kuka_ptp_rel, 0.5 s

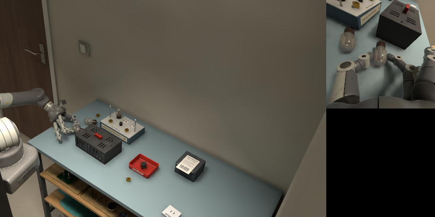R joints -67 102 -71 74 7 85 157, 601 58 24, -3 -87 -49, -98 -8 20, 33, tips 0 -30 175, 30 117 163, 0 26 177, -30 117 163. Torso joints 873. Base. Camera -629 -861 1272, 77 25 -58, 37 -93 9

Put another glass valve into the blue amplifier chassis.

PTP_REL {A1 -0.55, A2 -4.80, A3 -1.39, A4 4.75, A5 0.10, A6 -1.70, A7 -3.03}
GRIP(18.3)
SET_thumb({thumb_x 0.0, thumb_y -10.2, thumb_z 4.9})
SET_index({index_x 0.0, index_y -11.9, index_z 8.1})
SET_middle({middle_x 0.0, middle_y 14.8, middle_z 7.8})
SET_ring({ring_x 0.0, ring_y -12.3, ring_z 8.3})
